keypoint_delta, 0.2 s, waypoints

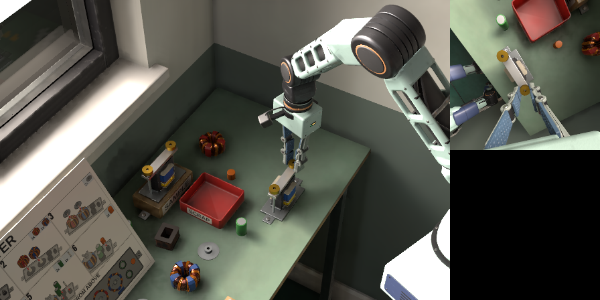R 131 1257 1162, 0 100 0, -66 -1 75, 22. Camera 2120, -2 72 69, 100 3 0

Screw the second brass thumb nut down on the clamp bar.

R500500500476501500523501500
